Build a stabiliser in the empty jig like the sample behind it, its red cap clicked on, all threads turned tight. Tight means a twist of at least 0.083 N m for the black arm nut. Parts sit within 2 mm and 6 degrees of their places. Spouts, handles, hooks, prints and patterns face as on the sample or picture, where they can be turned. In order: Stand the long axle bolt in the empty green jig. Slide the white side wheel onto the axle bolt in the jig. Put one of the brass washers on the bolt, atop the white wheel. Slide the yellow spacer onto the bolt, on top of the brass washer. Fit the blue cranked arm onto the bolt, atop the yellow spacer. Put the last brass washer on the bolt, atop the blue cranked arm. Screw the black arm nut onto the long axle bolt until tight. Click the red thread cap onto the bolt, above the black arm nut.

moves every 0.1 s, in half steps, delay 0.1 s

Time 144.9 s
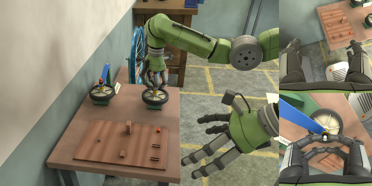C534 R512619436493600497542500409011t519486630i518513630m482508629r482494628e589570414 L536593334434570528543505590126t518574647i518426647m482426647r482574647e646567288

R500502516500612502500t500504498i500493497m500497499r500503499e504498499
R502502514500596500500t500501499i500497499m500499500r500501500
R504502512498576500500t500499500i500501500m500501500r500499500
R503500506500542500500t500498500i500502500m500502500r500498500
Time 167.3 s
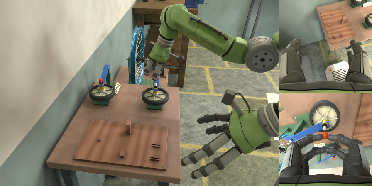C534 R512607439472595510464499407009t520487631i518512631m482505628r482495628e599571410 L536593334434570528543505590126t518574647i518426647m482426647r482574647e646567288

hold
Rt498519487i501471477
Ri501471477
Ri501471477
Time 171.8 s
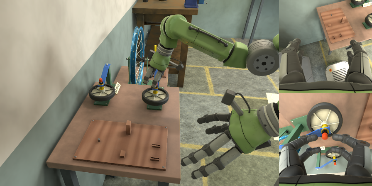C534 R512615439472595510464500407039t518472632i518527631m482525630r482475630e601573410 L536593334434570528543505590126t518574647i518426647m482426647r482574647e646567288

Rt500500499
Rt500501499
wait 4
R500498500t500497500i500502500m500503500r500497500
R500486500t500493504i500508505m500508506r500492506
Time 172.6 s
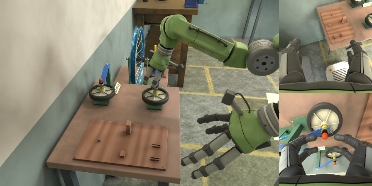C534 R512615439472595510464500407041t518472631i518528631m482528631r482472630e601573410 L536593334434570528543505590126t518574647i518426647m482426647r482574647e646567288

R500470500t500491507i500510507m500510508r500490508
R502452500i500508507
R502440500
R502434500
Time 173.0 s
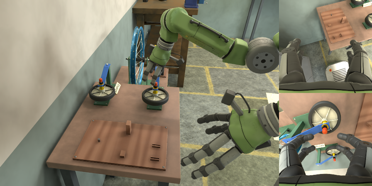C534 R512605439472595511464499407059t518463638i518538638m482538638r482462638e600570410 L536593334434570528543505590126t518574647i518426647m482426647r482574647e646567288

R500436500
R500450500
R500464500
R500480500t500499501
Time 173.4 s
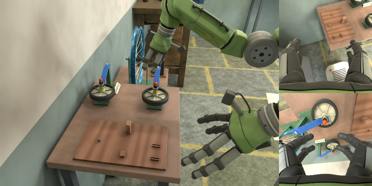C534 R512595439472595511464500407059t518463638i518538639m482538639r482462638e597566411 L536593334434570528543505590126t518574647i518426647m482426647r482574647e646567288

R500490500
R502496500
R502498500
hold
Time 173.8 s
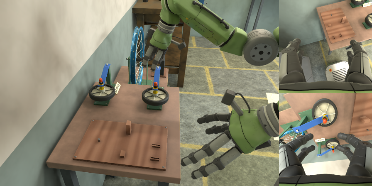C534 R512593439472595510464500407060t518462639i518538639m482538639r482462638e597565411 L536593334434570528543505590126t518574647i518426647m482426647r482574647e646567288

hold
hold
hold
hold
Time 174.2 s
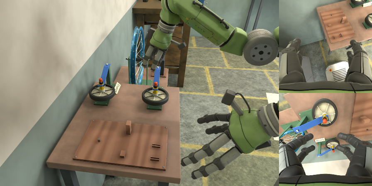C534 R512593439472595510464500407060t518462639i518538639m482538639r482462638e597565411 L536593334434570528543505590126t518574647i518426647m482426647r482574647e646567288

hold
hold
hold
hold
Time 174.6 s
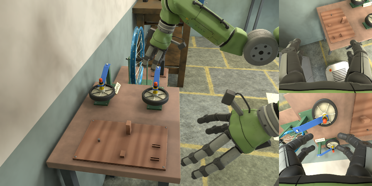C534 R512593439472595510464500407060t518462639i518538639m482538639r482462638e597565411 L536593334434570528543505590126t518574647i518426647m482426647r482574647e646567288

done
